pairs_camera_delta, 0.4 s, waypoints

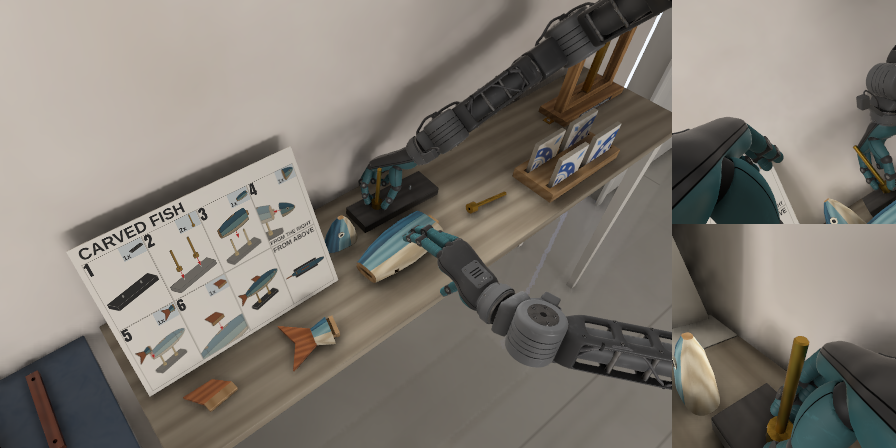R 93 -54 1222, -20 88 44, -89 -35 29, 24, tips 16 26 125, 24 65 126, 6 65 124, -10 40 66. L 168 65 926, -44 5 90, 42 90 15, 96, tips 15 12 123, 21 -106 124, 4 -106 125, -13 -107 122. Base. Camera 1716, 0 -66 -75

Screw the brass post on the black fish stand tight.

R: position x=+1 y=+0 z=+0 rotation rx=-0.6 ry=+3.9 rz=+4.5 grip=-18 thumb thumb_x=+1 thumb_y=+16 thumb_z=-4 index index_x=-1 index_y=-8 index_z=-2 middle middle_x=+0 middle_y=-4 middle_z=-1 ring ring_x=+0 ring_y=+0 ring_z=-3 | L: position x=+0 y=+1 z=-1 rotation rx=-0.1 ry=+0.0 rz=+0.0 | base forward=+0 left=+0 turn_left=+0.0
